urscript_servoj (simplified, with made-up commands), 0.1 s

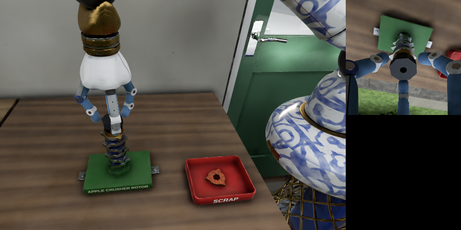R joints 30 55 60 73 -47 76 -136, 621 13 183, 1 0 -100, -96 28 -1, 51, tips 0 -34 147, 29 17 146, -29 17 147. Torso joints 569. Base. Camera 562 390 478, -15 -78 -61, -99 14 6
servoj([0.5193, 0.9639, 1.0397, 1.2790, -0.8203, 1.3301, -2.3657])
rq_move(163)
set_thumb([0.000, -0.034, 0.147])
set_index([0.029, 0.017, 0.146])
set_middle([-0.029, 0.017, 0.147])
set_torso([0.569])
set_base([0.000, 0.000, 0.0000])

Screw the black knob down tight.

servoj([0.5177, 0.9633, 1.0367, 1.2782, -0.8184, 1.3290, -2.3537])
rq_move(173)
set_thumb([0.000, -0.030, 0.147])
set_index([0.026, 0.015, 0.146])
set_middle([-0.026, 0.014, 0.147])
set_base([0.000, 0.000, 0.0003])
